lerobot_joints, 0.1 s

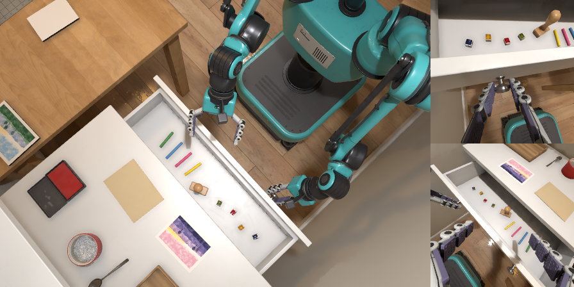R joints -15 24 133 15 56 154, 618 37 884, 48 35 -81, 59 -80 0, 116. L joints 23 48 161 26 73 157, 575 291 700, 43 -27 -86, 0 -95 30, 32. Torso joints 44. Camera 754 186 1933, -12 -13 -98, -74 67 0
{"right_j1.pos": -14.9, "right_j2.pos": 23.8, "right_j3.pos": 133.2, "right_j4.pos": 15.2, "right_j5.pos": 56.4, "right_j6.pos": 153.9, "right_grip.pos": 100, "left_j1.pos": 22.6, "left_j2.pos": 47.6, "left_j3.pos": 160.7, "left_j4.pos": 25.7, "left_j5.pos": 72.7, "left_j6.pos": 157.3, "left_grip.pos": 28, "t1.pos": 44.5}

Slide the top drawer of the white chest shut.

{"right_j1.pos": -14.6, "right_j2.pos": 21.6, "right_j3.pos": 131.9, "right_j4.pos": 15.3, "right_j5.pos": 56.6, "right_j6.pos": 153.6, "right_grip.pos": 100, "left_j1.pos": 20.4, "left_j2.pos": 51.3, "left_j3.pos": 155.4, "left_j4.pos": 26.7, "left_j5.pos": 69.1, "left_j6.pos": 159.2, "left_grip.pos": 0, "t1.pos": 44.4}
